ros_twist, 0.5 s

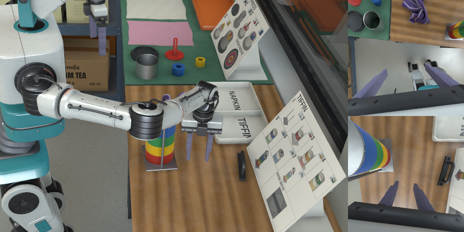R 534 -280 94, 0 -1 -100, 93 -37 0, 50. L 319 220 280, 0 0 -100, 0 -100 0, 128. Base. Camera -53 -1406 1222, 32 73 -61, 93 -35 7

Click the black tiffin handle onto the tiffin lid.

right_twist: {linear: {x: 0.000, y: 0.000, z: 0.000}, angular: {x: 0.00, y: 0.00, z: 0.00}}
right_gripper: {position: 0.050}
left_twist: {linear: {x: 0.000, y: 0.000, z: 0.000}, angular: {x: 0.00, y: 0.00, z: 0.00}}
left_gripper: {position: 0.128}
cmd_vel: {linear: {x: 0.075, y: 0.000}, angular: {z: 0.033}}
